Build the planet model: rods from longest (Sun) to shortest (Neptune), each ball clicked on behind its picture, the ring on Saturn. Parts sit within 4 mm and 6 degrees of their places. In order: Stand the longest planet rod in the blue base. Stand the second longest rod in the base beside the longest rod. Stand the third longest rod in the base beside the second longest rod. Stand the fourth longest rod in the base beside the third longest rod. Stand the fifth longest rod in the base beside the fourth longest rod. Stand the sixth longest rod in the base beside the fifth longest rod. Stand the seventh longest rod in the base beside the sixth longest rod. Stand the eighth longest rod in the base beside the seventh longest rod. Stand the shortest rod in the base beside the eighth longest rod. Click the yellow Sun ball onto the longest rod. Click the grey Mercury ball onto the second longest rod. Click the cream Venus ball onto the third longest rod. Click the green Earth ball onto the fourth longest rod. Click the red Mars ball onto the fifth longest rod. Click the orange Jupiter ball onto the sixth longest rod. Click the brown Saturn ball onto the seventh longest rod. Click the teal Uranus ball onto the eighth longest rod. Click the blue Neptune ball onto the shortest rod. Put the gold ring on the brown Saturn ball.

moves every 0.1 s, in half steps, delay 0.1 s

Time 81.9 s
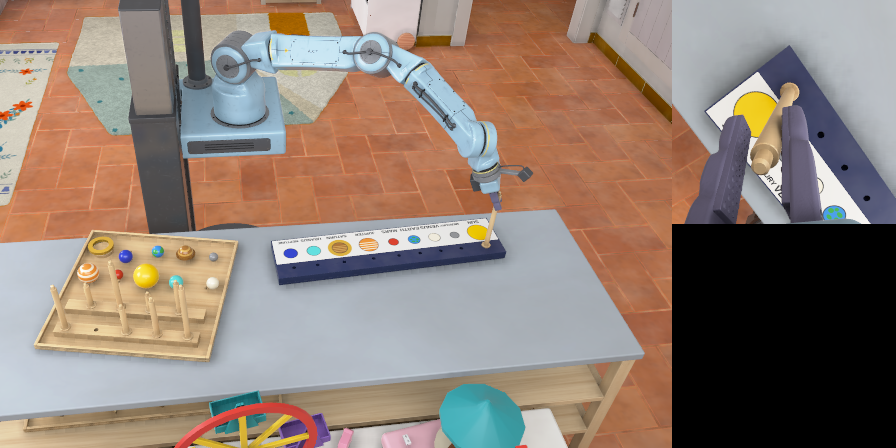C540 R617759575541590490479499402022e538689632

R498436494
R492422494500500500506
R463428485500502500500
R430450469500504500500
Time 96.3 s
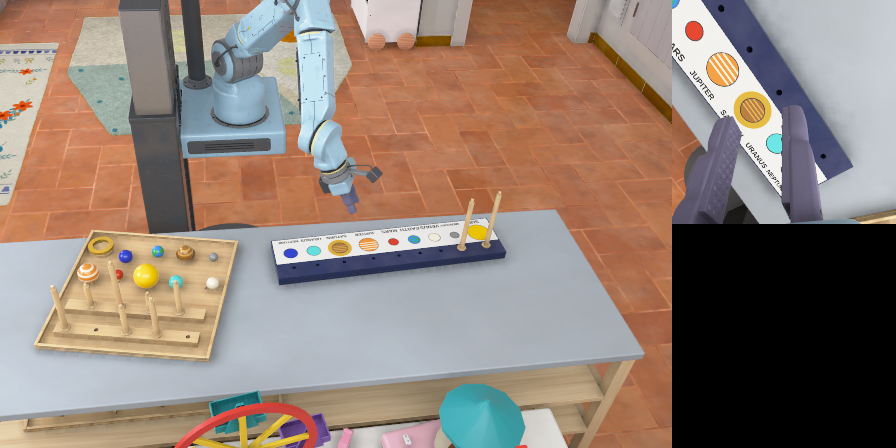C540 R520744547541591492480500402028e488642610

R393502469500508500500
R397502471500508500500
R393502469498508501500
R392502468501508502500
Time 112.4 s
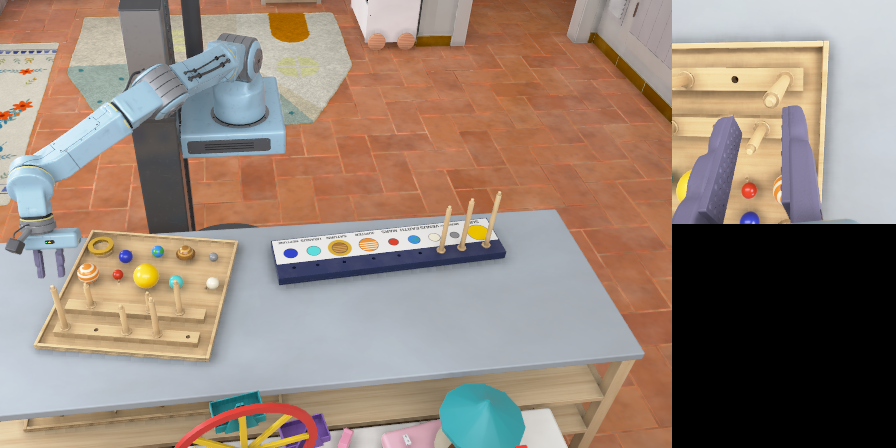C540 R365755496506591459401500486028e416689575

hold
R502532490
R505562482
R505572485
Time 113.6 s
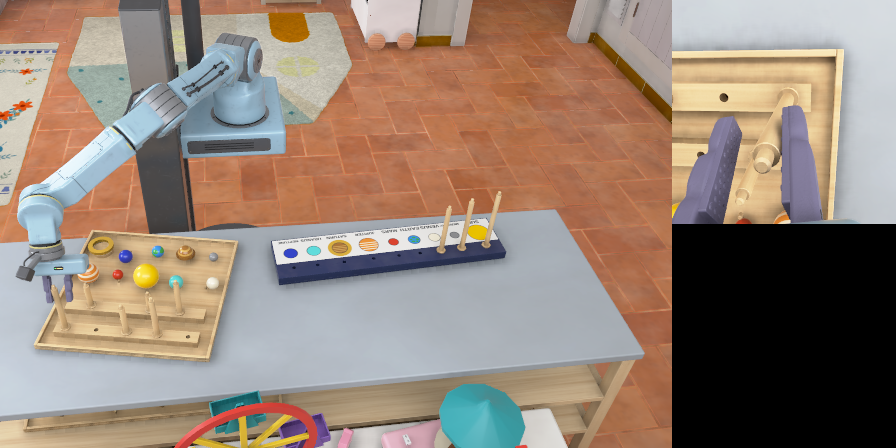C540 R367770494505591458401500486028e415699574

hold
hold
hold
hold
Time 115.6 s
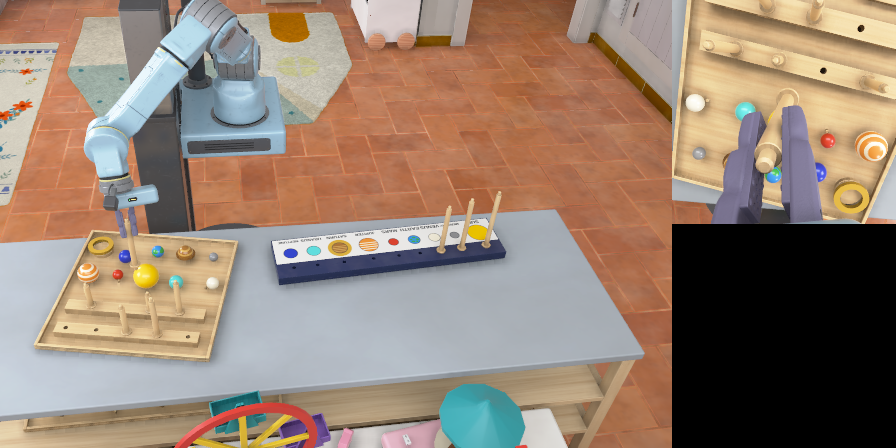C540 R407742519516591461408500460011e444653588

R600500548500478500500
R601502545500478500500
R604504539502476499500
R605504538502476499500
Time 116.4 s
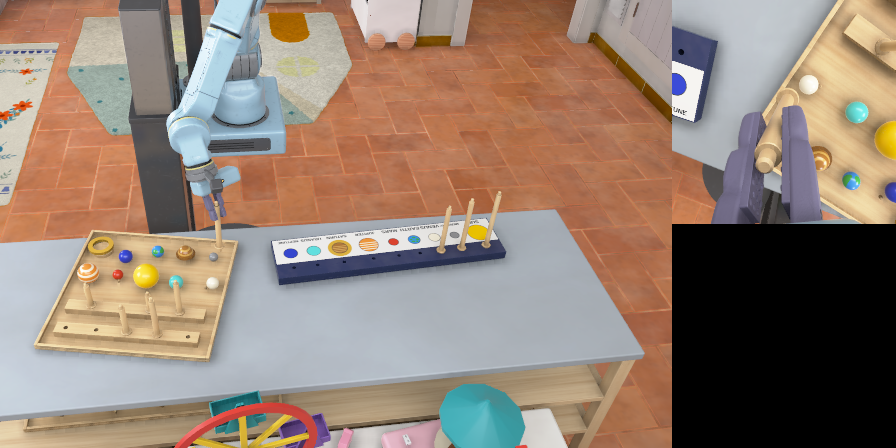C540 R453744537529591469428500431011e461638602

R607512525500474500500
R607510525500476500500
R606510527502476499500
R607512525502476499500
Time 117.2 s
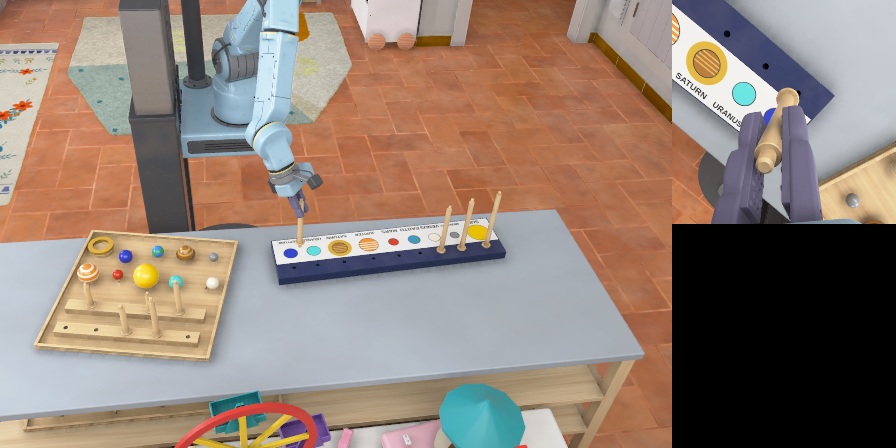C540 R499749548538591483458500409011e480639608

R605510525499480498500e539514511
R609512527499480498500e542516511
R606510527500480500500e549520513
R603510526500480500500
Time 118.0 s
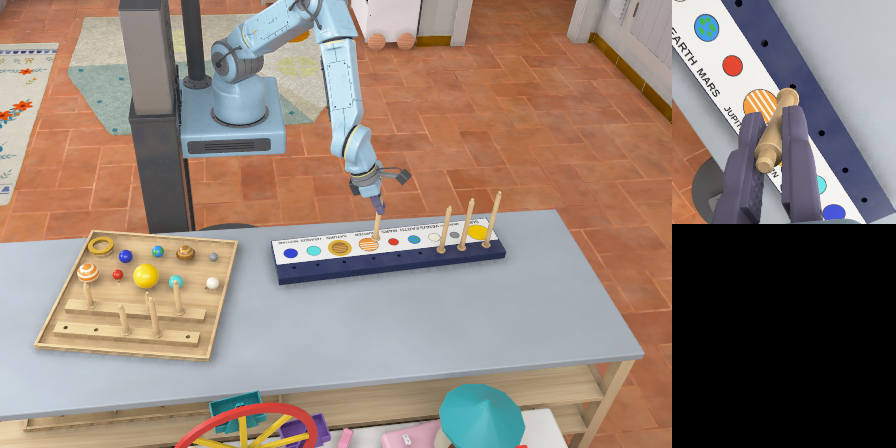C540 R549754561541591495488500401011e505649616

R598516523500488497500
R589522520500490497500
R569528514500494500500
R546530510500496500500
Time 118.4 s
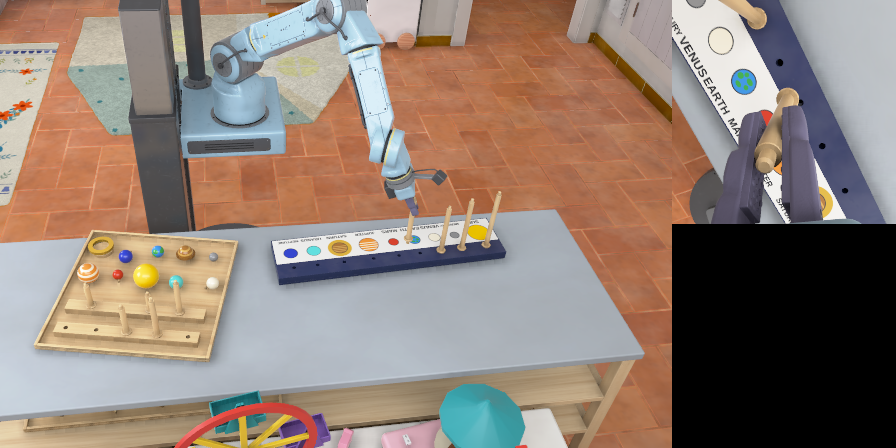C540 R566758565542591498495500400011e513656618

R520520504
hold
hold
R500500500
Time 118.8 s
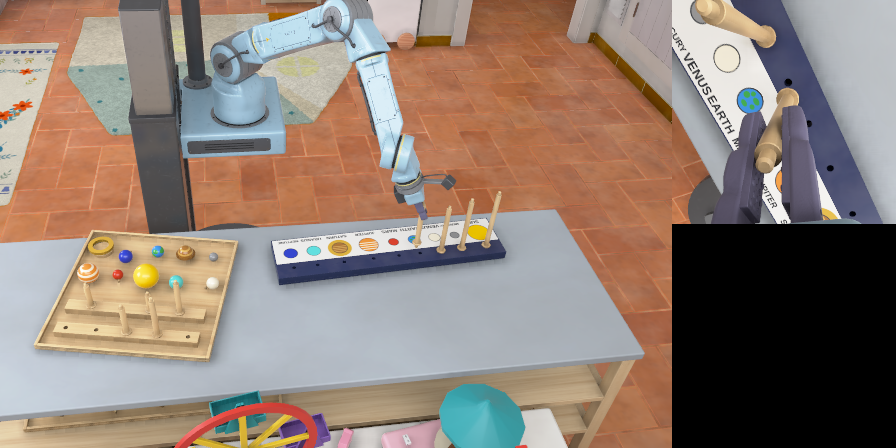C540 R570761566543591498496500400011e517660619

R503502500
R513510499
R520518498
R517522498
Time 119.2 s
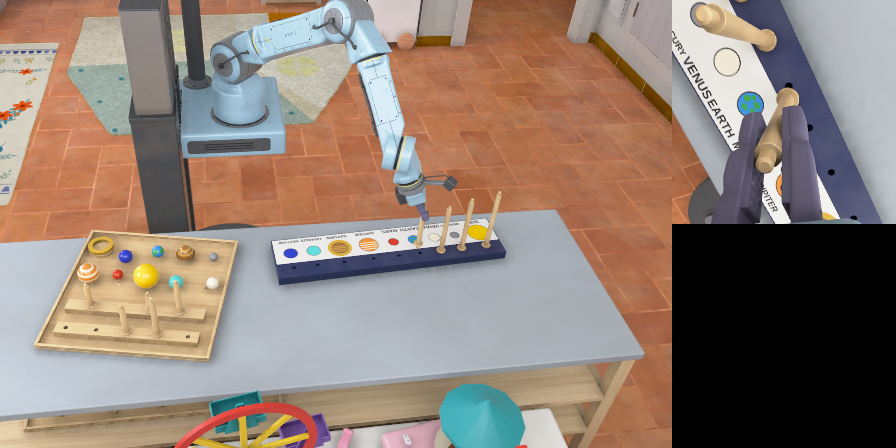C540 R573763566542591498496500400011e519663618

R504520499
R500516500
R500516500
R500516500
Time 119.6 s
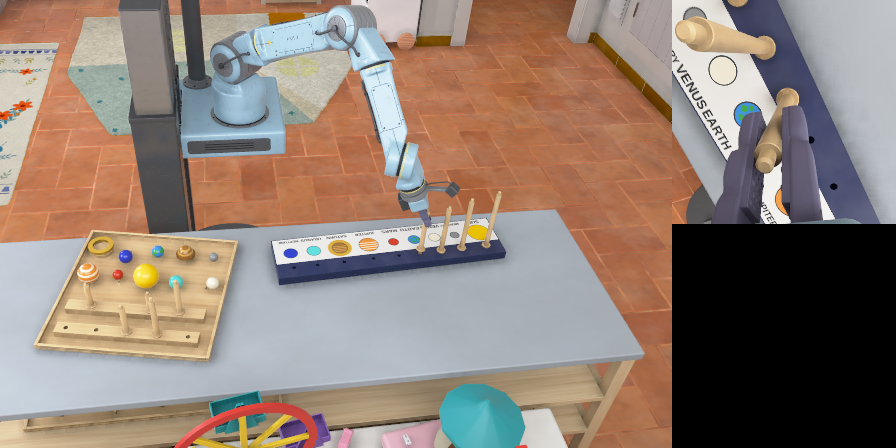C540 R573767566543590498496500400011e520665617

R500518500
R500518500
R500520500
R500522500
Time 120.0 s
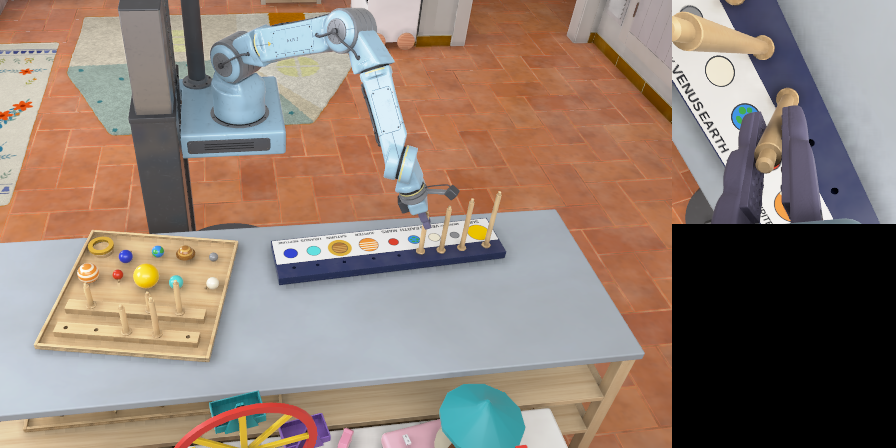C540 R573769566543590498496500400011e520666617

R500520500
R501510502
R498502501
hold
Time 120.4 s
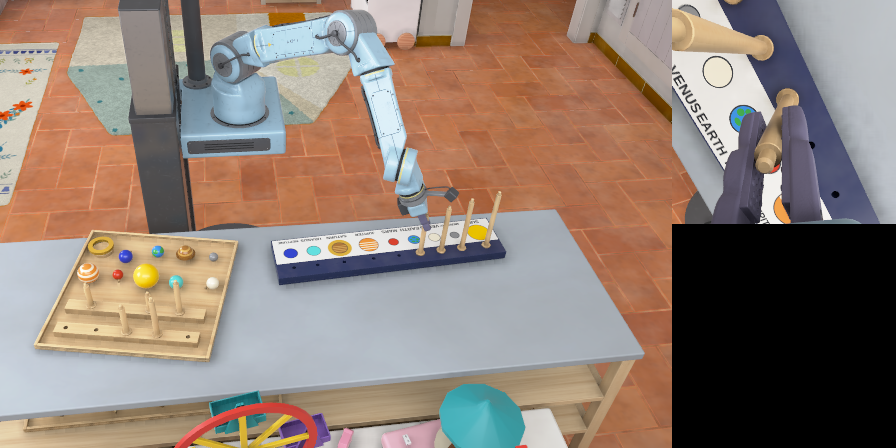C540 R573770566543590498496500400011e520667616

hold
R500502500500498503511
hold
hold
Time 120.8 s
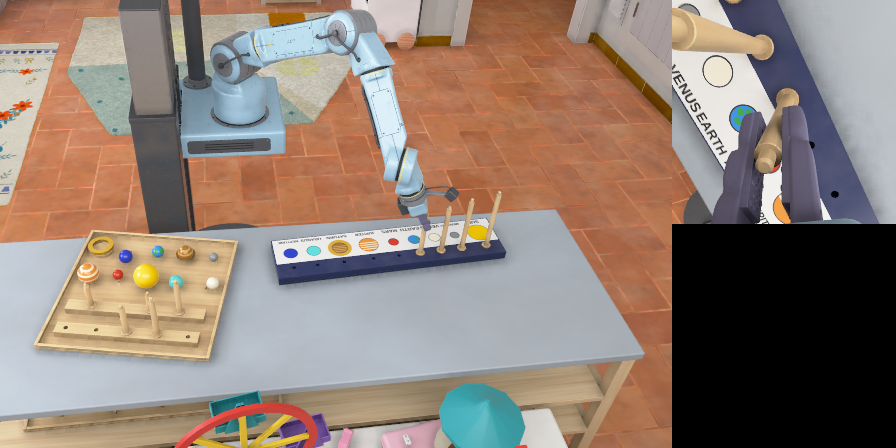C540 R573770566542591499496500400018e520667616

hold
hold
hold
R500480497
R500458494
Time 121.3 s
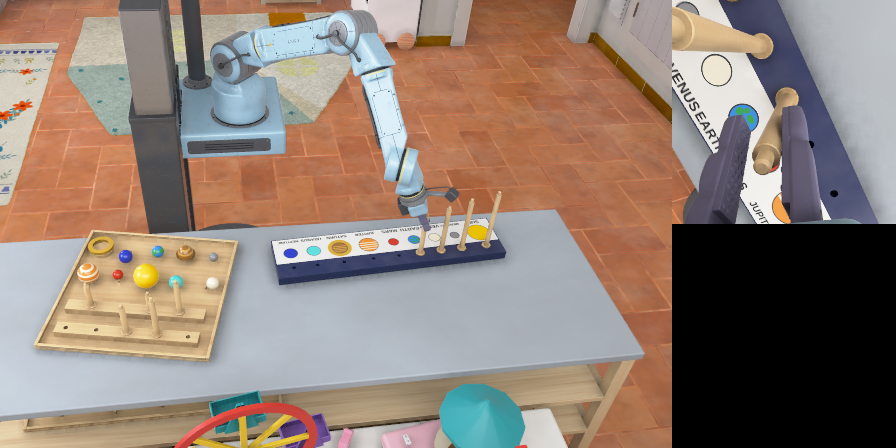C540 R573770566542591499496500400022e520667616

R498434494
R489422494500502500506
R457432482500506500500
R423456467500508500500
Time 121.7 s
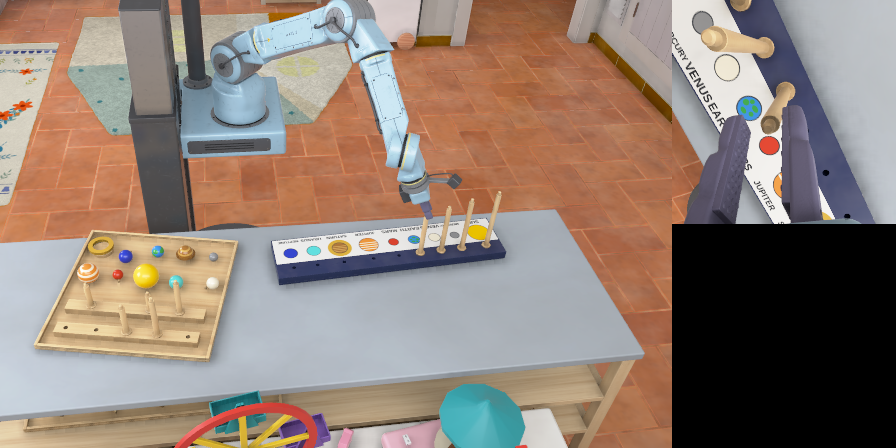C540 R572757564542591498496500400023e518660620

R405480456500508500500
R397492452500510500500e443472462
R398502454500512500500
R397502452500514500500
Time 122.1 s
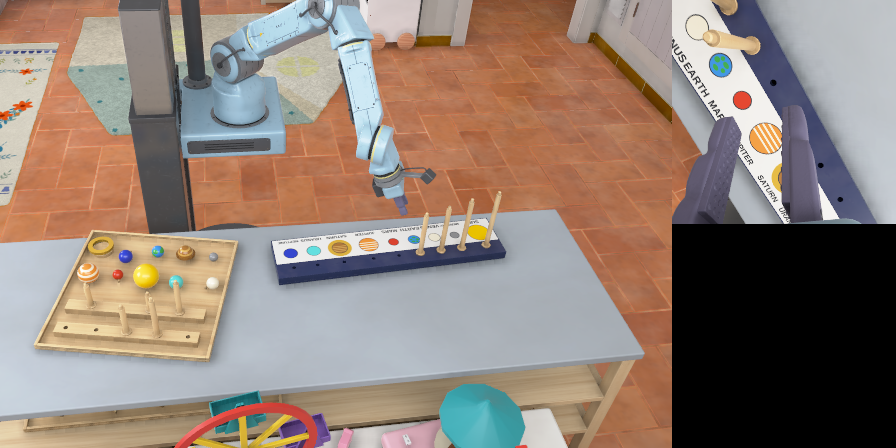C540 R554751556542591495489500401028e507652615

R399502455500514500500
R398502454500514500500
R397502452500516500500
R397502452501518502500
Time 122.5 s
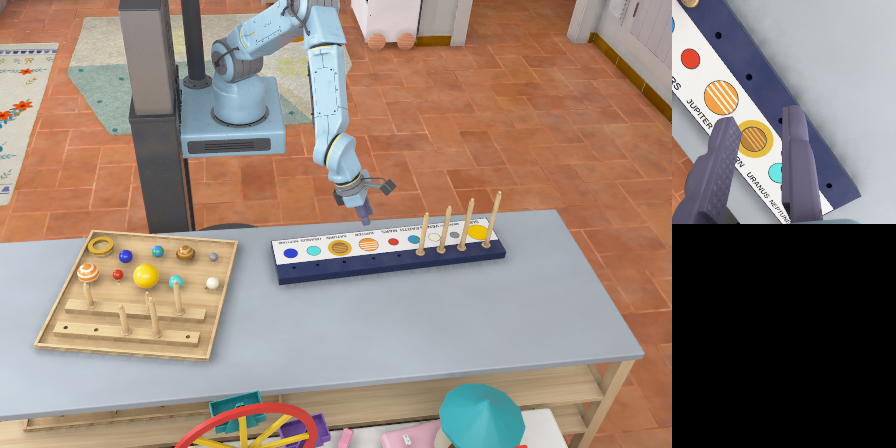C540 R531751546542590491479500402028e497649608

R398502454501518502500
R398502454500516500500
R397502452500518500500
R398502454500518500500
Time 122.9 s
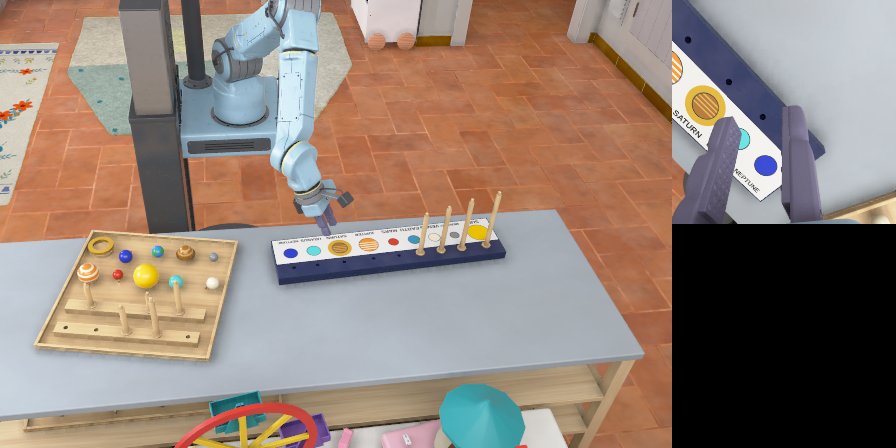C540 R509752535540591486466500406028e487649601

R401502454500518500500
R397500452500518500500
R397502455500518500500
R399502455498518501500
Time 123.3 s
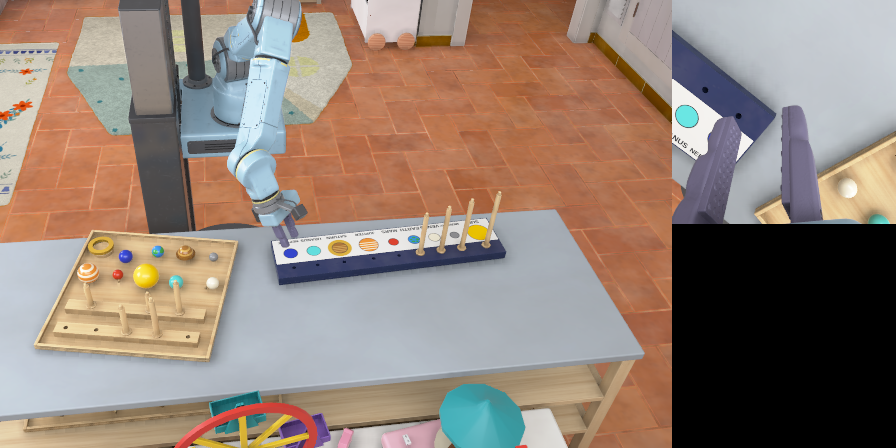C540 R484752523537591480452501412028e475652593

R395502454498518501500
R398500454500518500500
R399502455500516500500e445524471
R399502455500514500500
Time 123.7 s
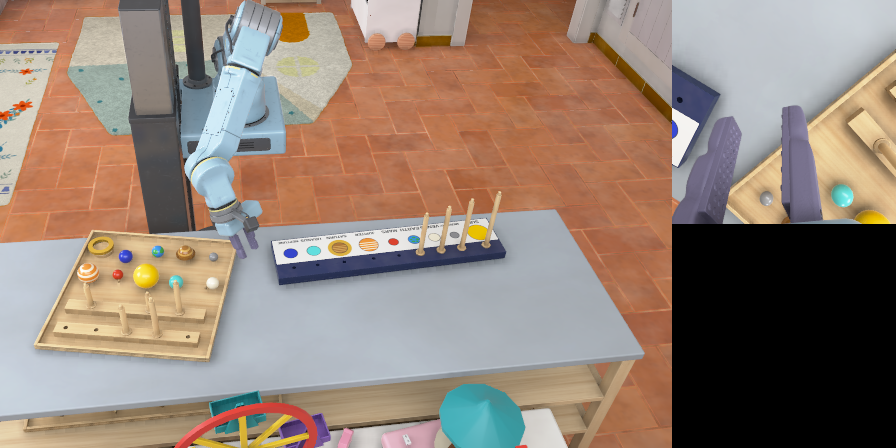C540 R462752513534591475441500419028e464657586

R395502454500514500500
R400500452500514500500
R399500455500514500500
R401502457498512501500
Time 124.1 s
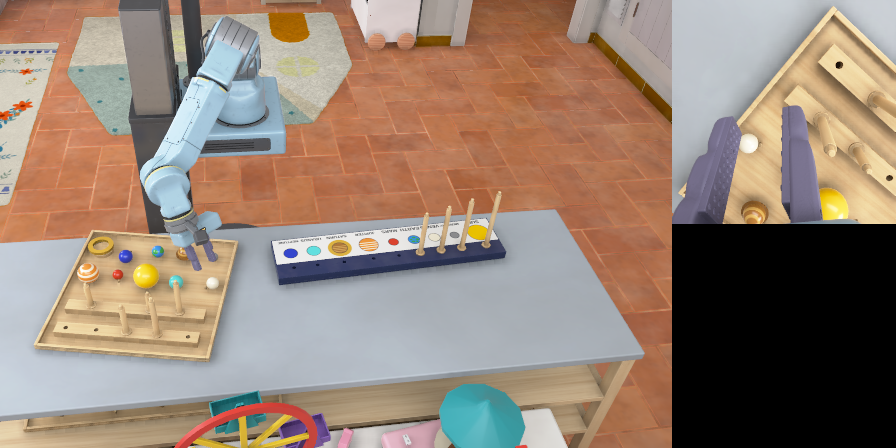C540 R439752503531591472432501426028e452665580

R404508457498510501500
R416514459500508500500
R435524469500506500500
R463530479
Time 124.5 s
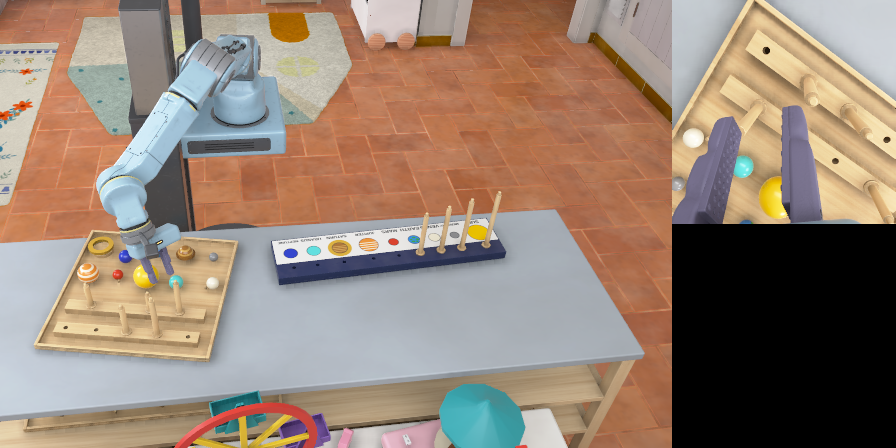C540 R419755494529591470427500431028e440677574

R485522489
hold
hold
hold
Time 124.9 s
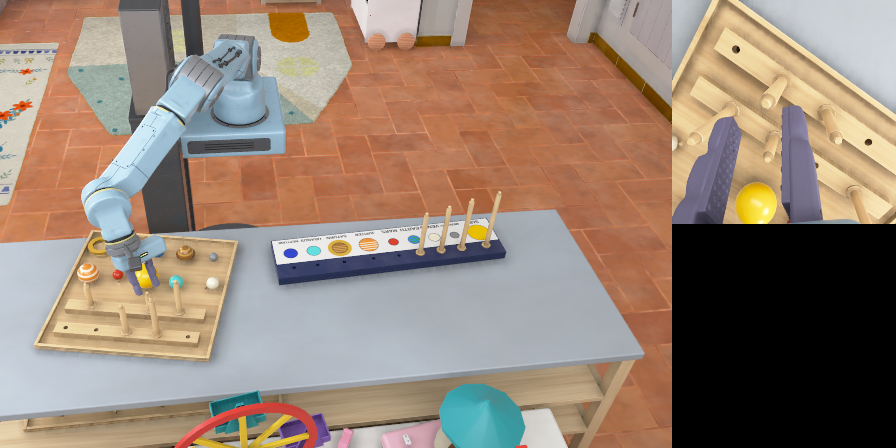C540 R416758492529591470427500432028e438681573

R510532494
R518564490
R515570490500502500500
R506554498
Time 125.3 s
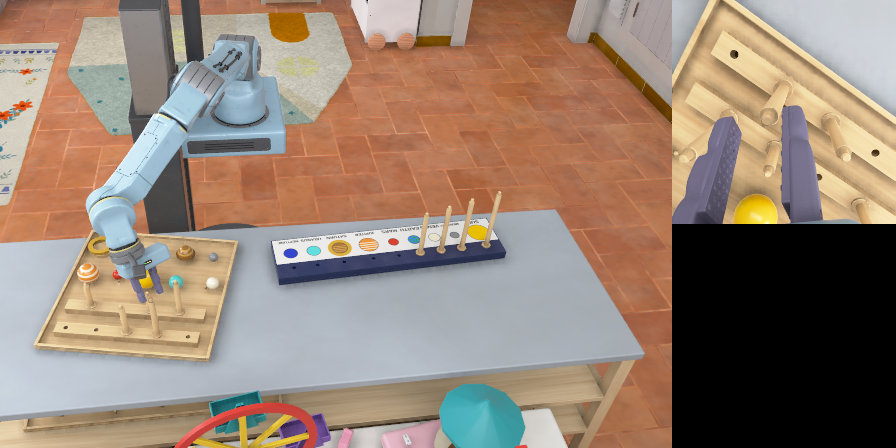C540 R418765491529591470427500432028e438685572

R505536503
R507520505
R505506503
hold
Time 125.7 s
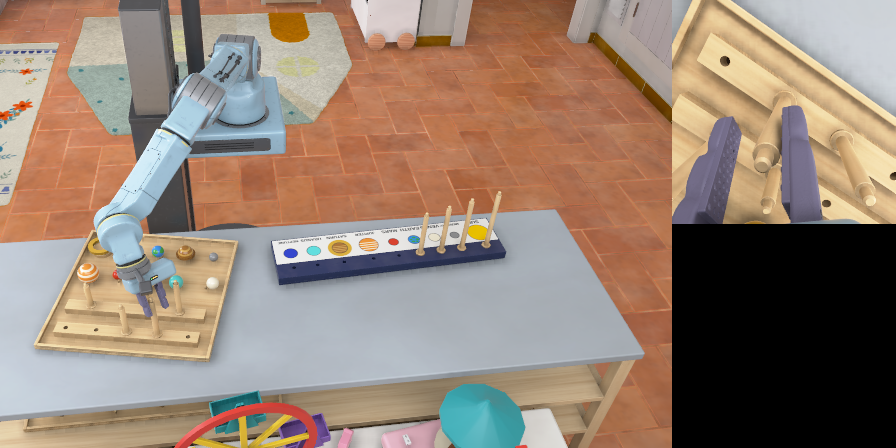C540 R420774491528591469426500432028e439690571

hold
R500498500500500500472
hold
hold
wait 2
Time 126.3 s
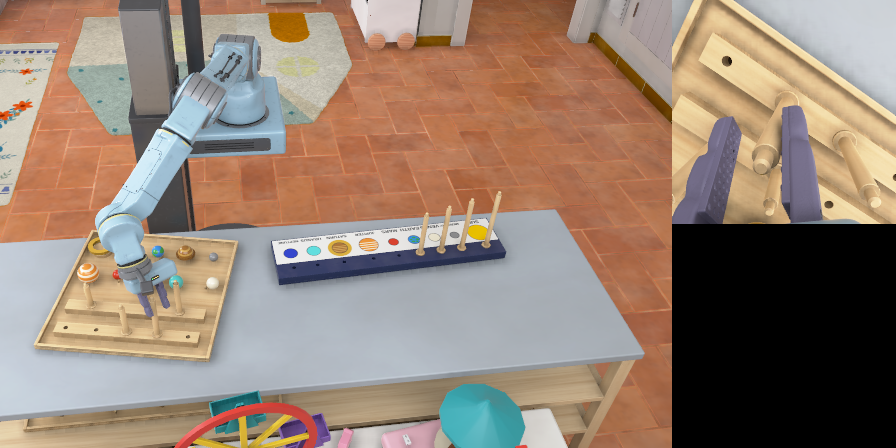C540 R420774491528591469426500432028e439690571

hold
hold
hold
hold
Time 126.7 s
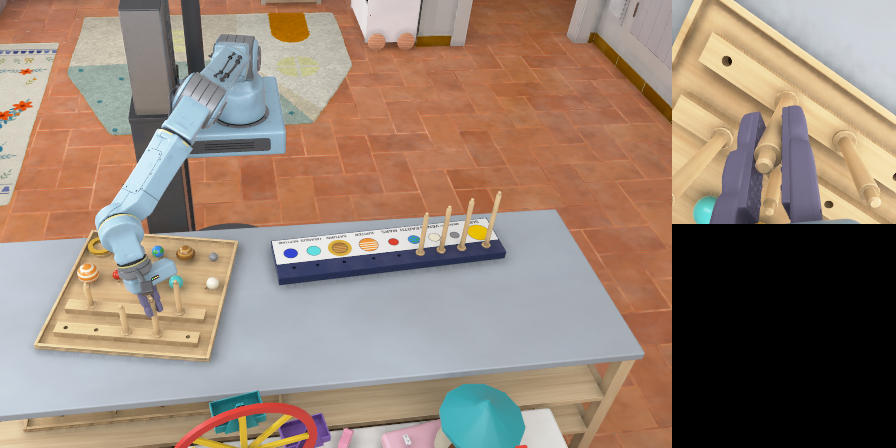C540 R420774491528591469426500432011e439690571

hold
R500482500
R500458500
R504434502500498500500
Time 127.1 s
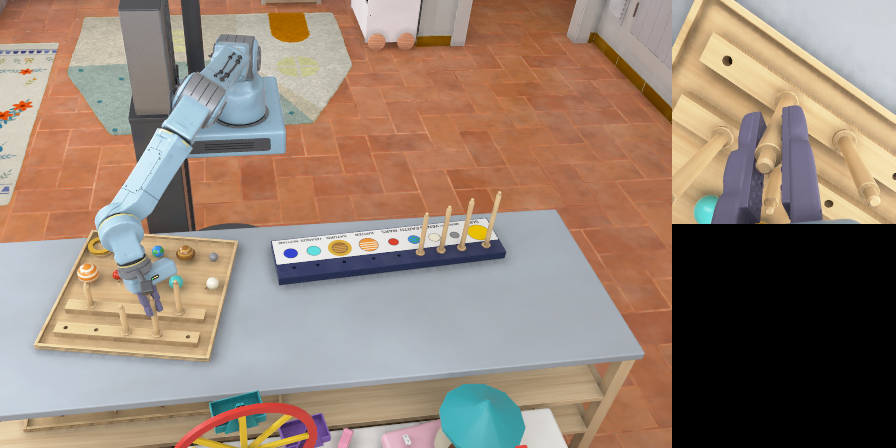C540 R420773491528591469426500432011e439689571

R511418506500494500500
R527406516500492500500
R545408524500490500500
R569432536500488500500
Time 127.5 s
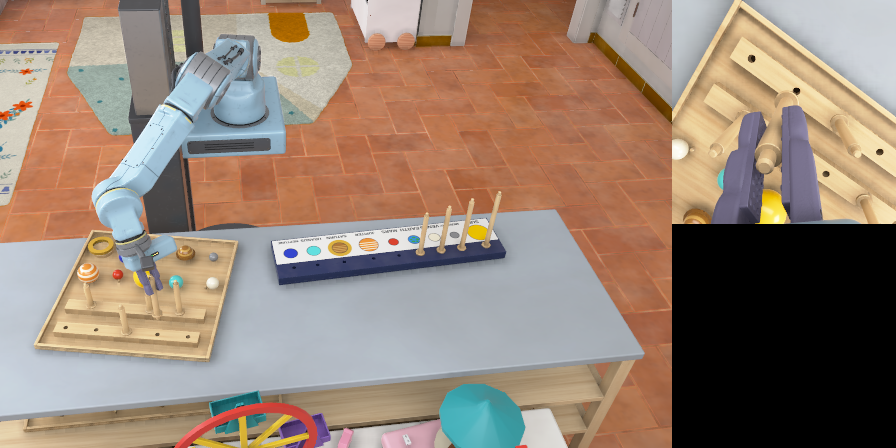C540 R424753493530591470429500429011e444672576

R584458544502488499500
R596480549502486499500
R596498549500486500500
R597510550501484502500
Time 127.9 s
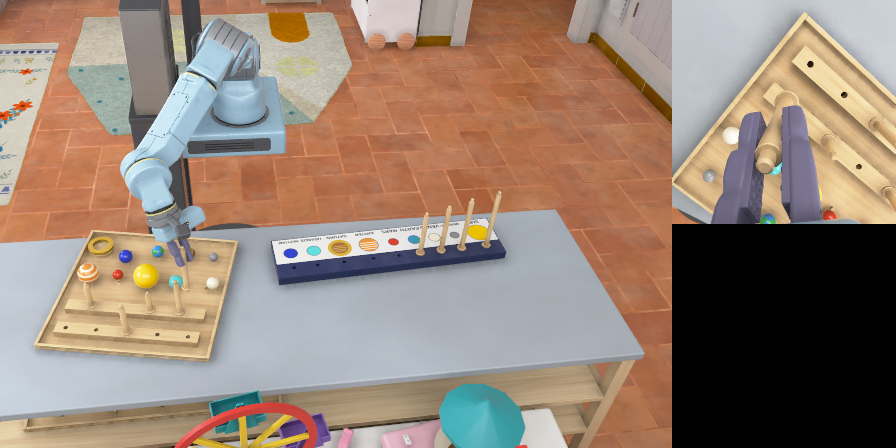C540 R443745503533590473437500422011e456659583

R602512552501484502500
R600514550500482500500
R596512551502482499500
R599512552502482499500
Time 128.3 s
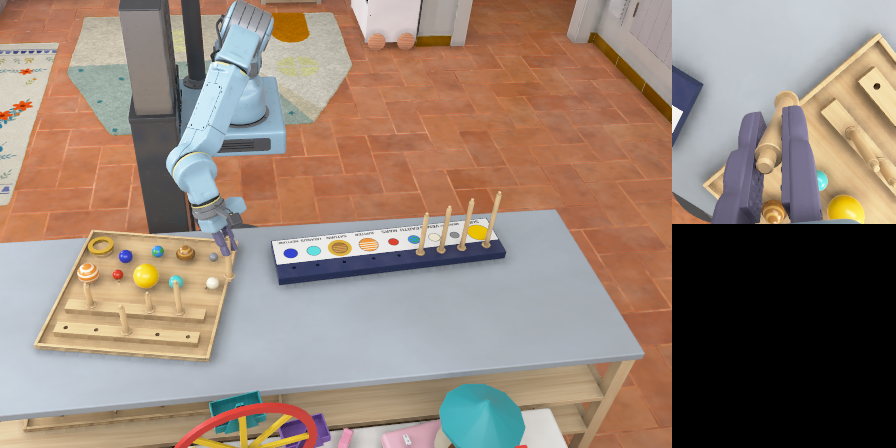C540 R464748514536591477447500415011e467653590

R600512550500482500500
R599512552500480500500
R596514551500482500500
R599514552500482500500
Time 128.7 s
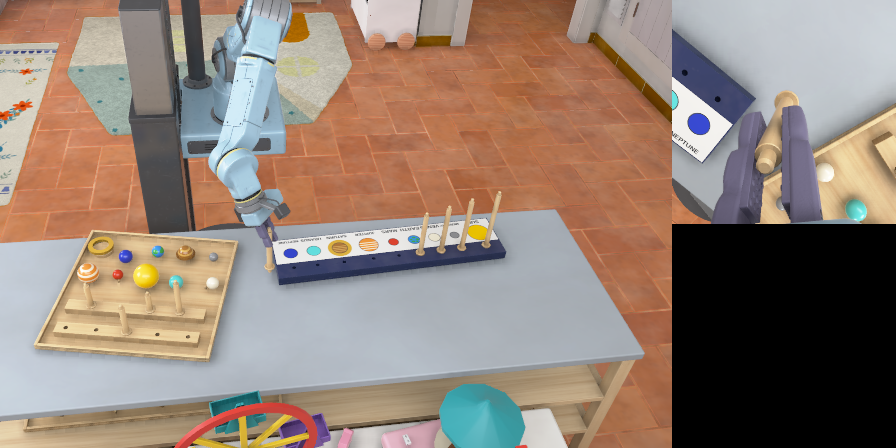C540 R486750526539591483460500408011e477650596

R600512550500482500500
R599512552500482500500
R600512553502482499500e538498522
R597512550502482499500e537500521
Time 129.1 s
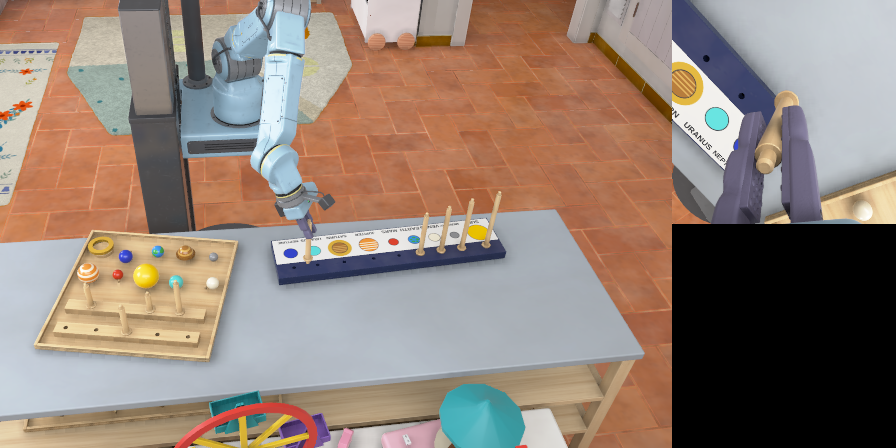C540 R507753538541591488473500404011e486649601

R599514552500482500500e542504524
R599514552500484500500e547506526
R599512552500486500500e548508527
R597512550500488500500
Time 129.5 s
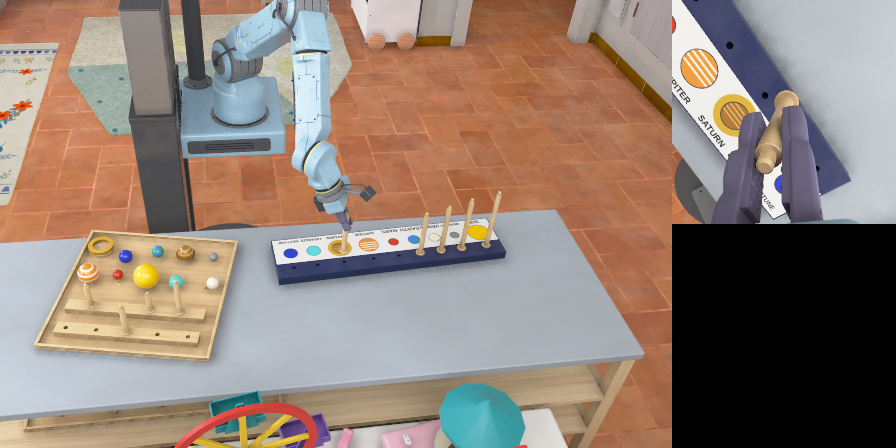C540 R529756549542591494485500401011e496650607

R596514549500488500500
R591516545500490500500
R584522544500492500500
R565530531499494498500
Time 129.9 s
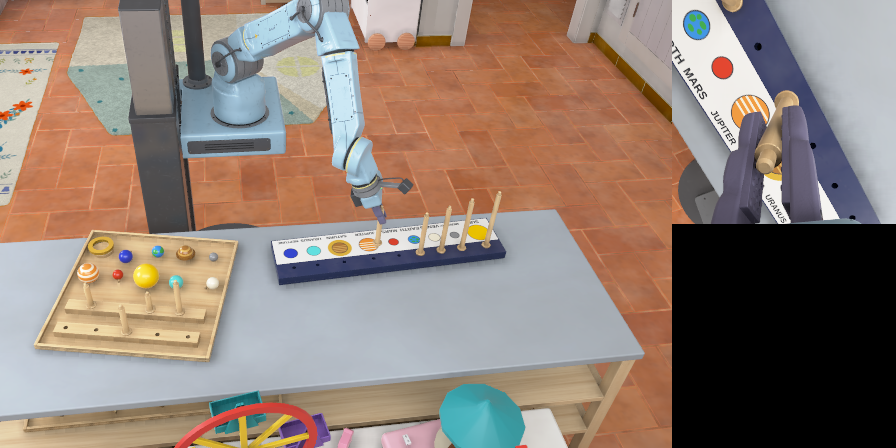C540 R549759560542591497493500400011e507654613

R541532517499496498500
R518520505
R505506503
R500500500
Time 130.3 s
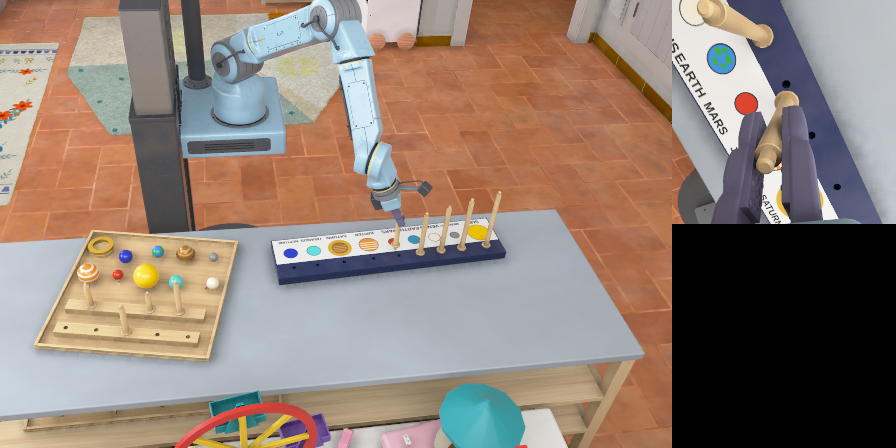C540 R557765563542591498496500400011e510658613

hold
R503502500
R511510498501500502500
R520520498
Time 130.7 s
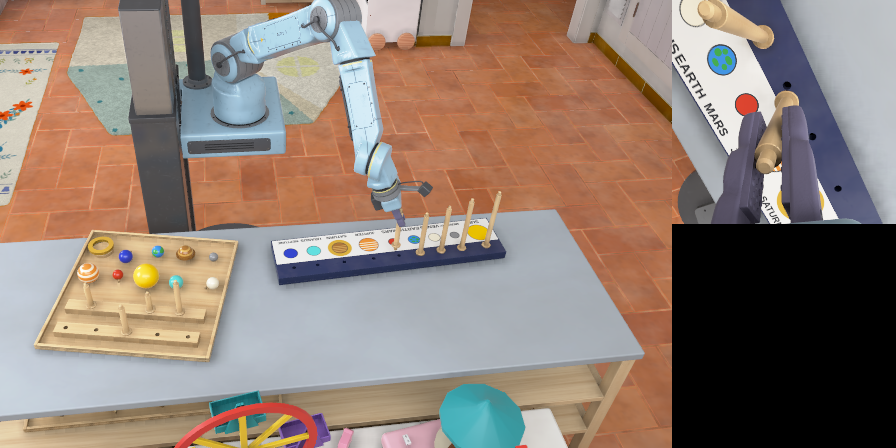C540 R557765563543590498496500400011e511658613

R516522500
R506520500
R500518500
R500518500
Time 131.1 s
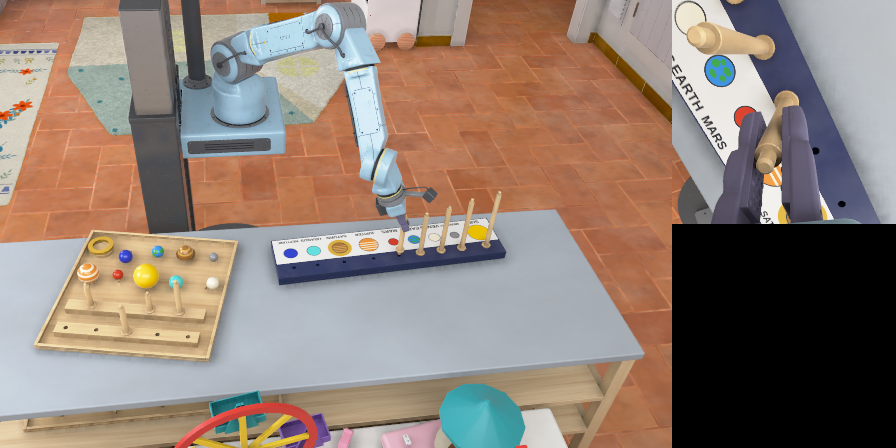C540 R560769563542591498496500400011e513662612

R499516498
R500516500
R500518500
R500518500
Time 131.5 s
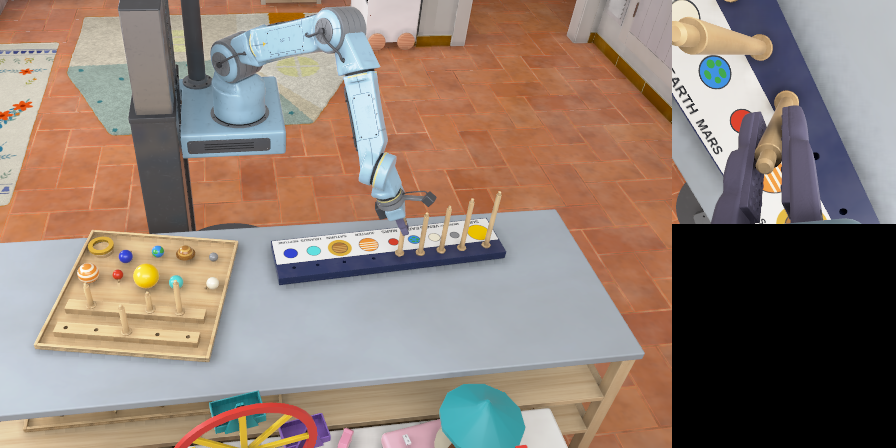C540 R560772563542591498496500400011e514664610

R500518500
R500518500
R500508500
R501502502
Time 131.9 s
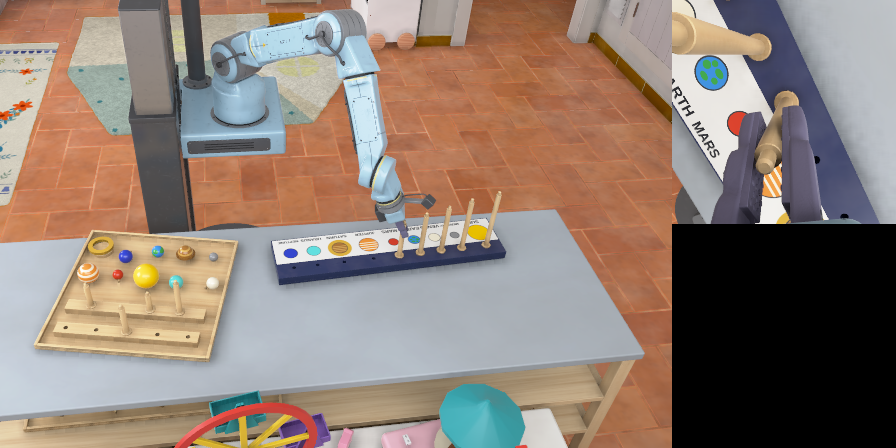C540 R560773563542591498496500400011e514665610

hold
hold
R500502500500500500511
hold
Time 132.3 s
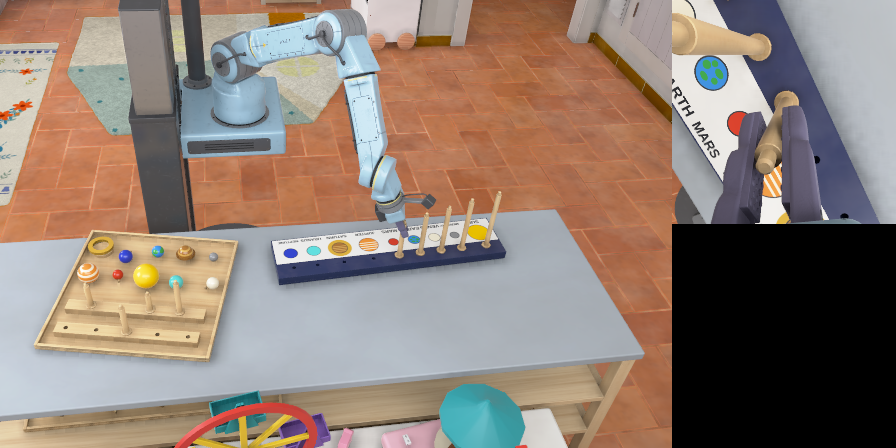C540 R560773563542591498496500400011e514665610

hold
hold
hold
hold
R499482498
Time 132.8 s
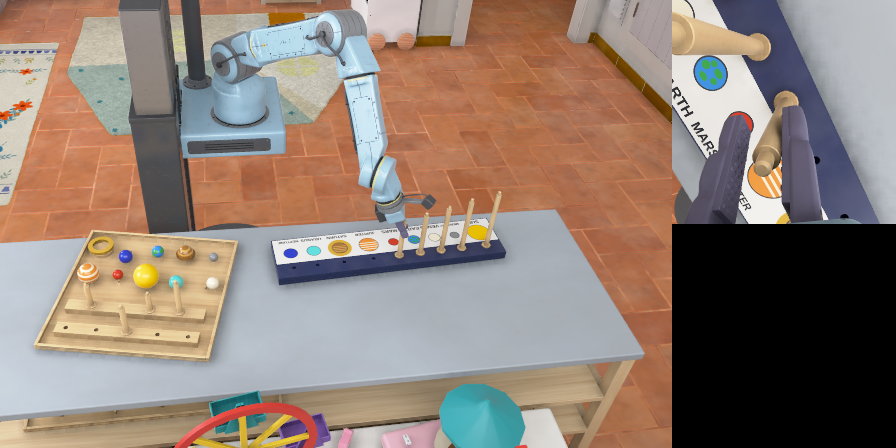C540 R560774563542591498496500400022e514665610

R499460496
R498434494
R492422494500500500506
R460432482
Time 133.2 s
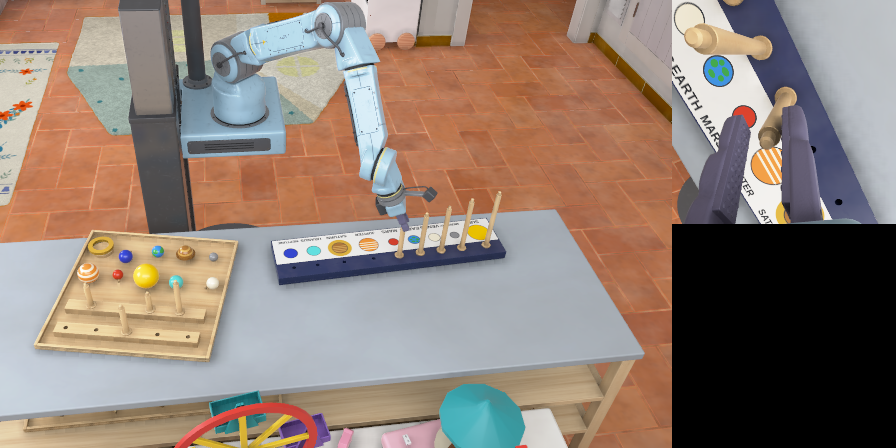C540 R560766562542591498496500400022e513660613

R425456470
R405480458
R401494460
R401502460
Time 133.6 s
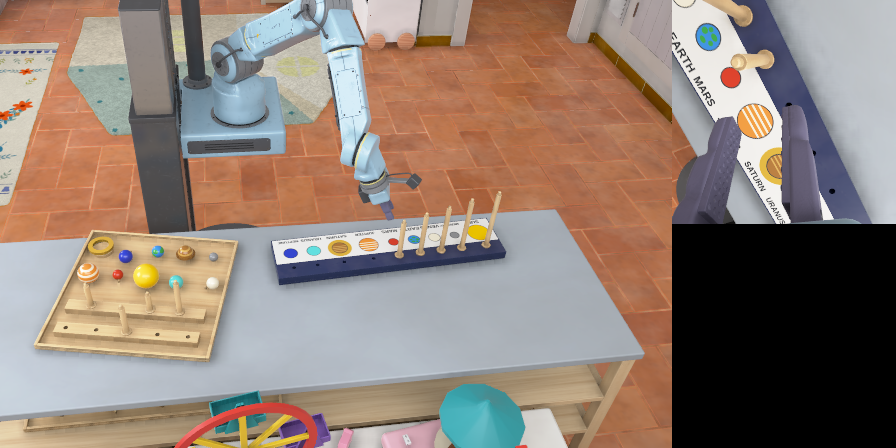C540 R546755556542591498496500400028e504652612

R398502459
R401502460
R399502458e442498461
R399502458e440502462
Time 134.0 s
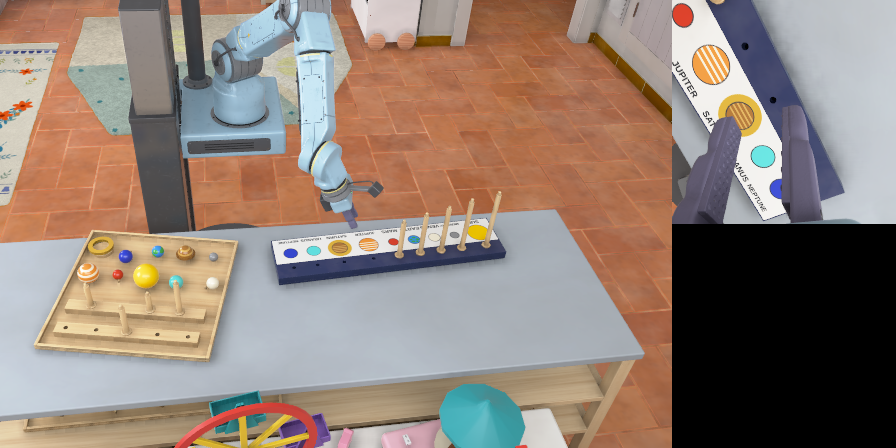C540 R524755547542591498496500400028e492650604

R398502459e443504465
R401502460e447508467
R401502460e448510468
R399502458e445514468
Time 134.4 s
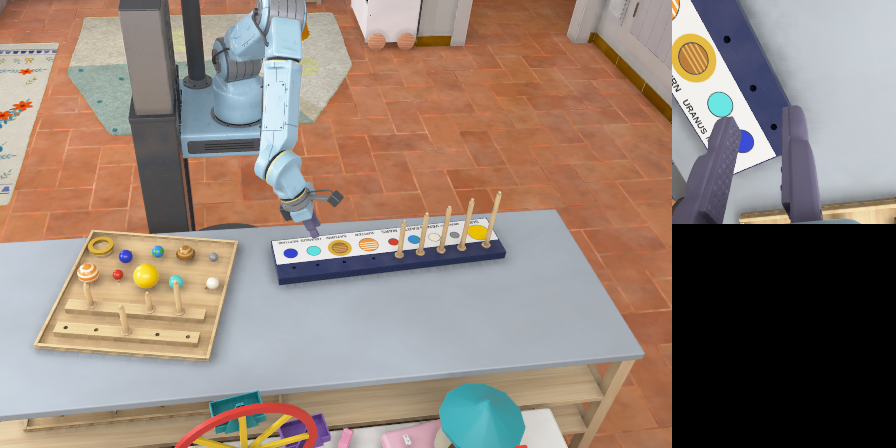C540 R500755537542591498496500400028e477651594

R401502460e444516469
R398502459e444520469
R401502460e445522471
R401502460e444524472
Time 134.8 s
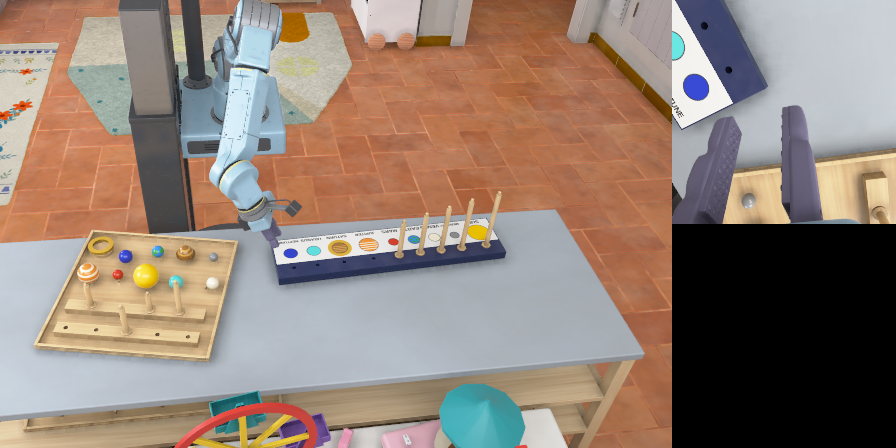C540 R480756529543590498496500400028e467654589

R401502460e442528471
R401502460e442530474
R401502460e439534473
R402504461e439538476
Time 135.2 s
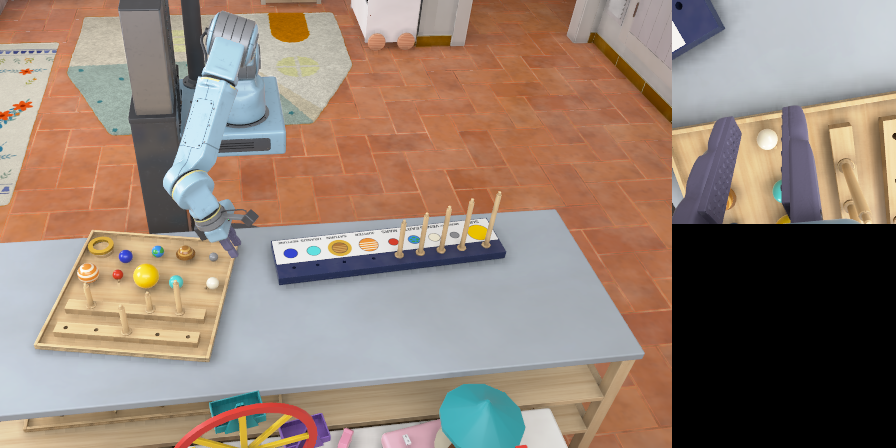C540 R458756520543590498496500400028e455660583

R402504461
R406508460
R414512463
R441524475
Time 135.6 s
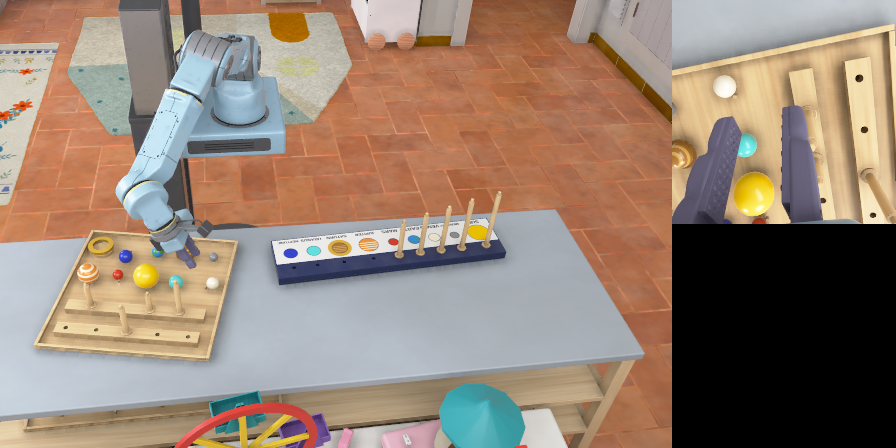C540 R437757511543590498496500400028e441670577

R464530484
R485522492
hold
hold
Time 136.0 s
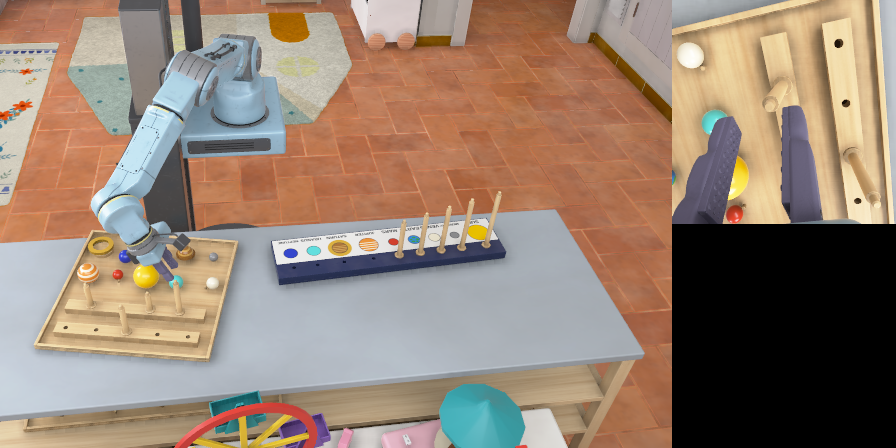C540 R428762507543590498496500400028e434679574

hold
R511534501
R518564503
R518570503501498502500
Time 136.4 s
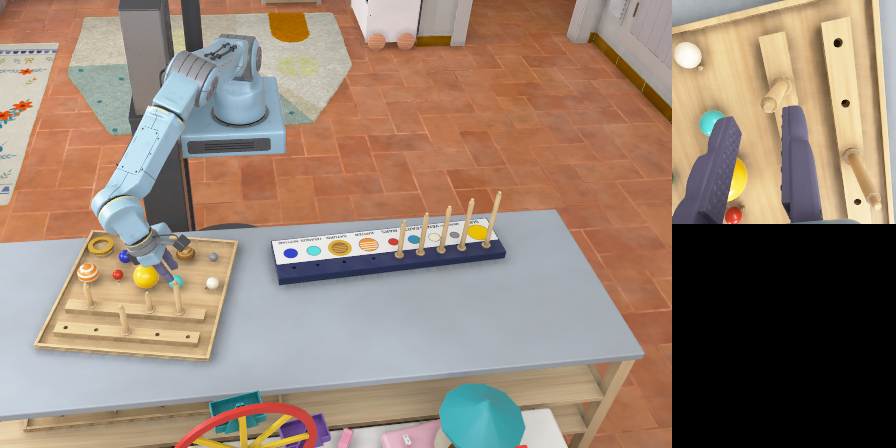C540 R429767507543590498496500400028e435682573

R507554502
R502536506500500500500
R499518508
hold
